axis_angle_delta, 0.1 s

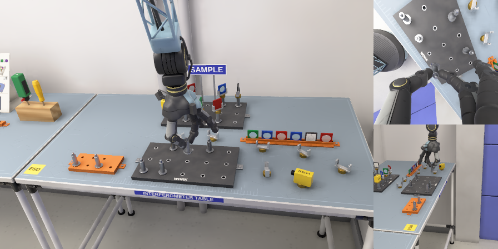R 595 -423 152, 5 -5 -100, 67 -74 7, 10, tips 0 -18 175, 30 95 176, 0 15 178, -30 100 174. Base. Camera -279 -472 737, 85 4 -52, -1 -100 -10

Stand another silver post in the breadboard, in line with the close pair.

position: -1.3 -3.2 -2.8; rotation: -0.01 0.06 1.00 1.5; gripper: 0.0; thumb: 0.0 1.2 -0.5; index: 0.0 0.0 0.0; middle: 0.0 -1.9 -0.8; ring: 0.0 0.0 0.0
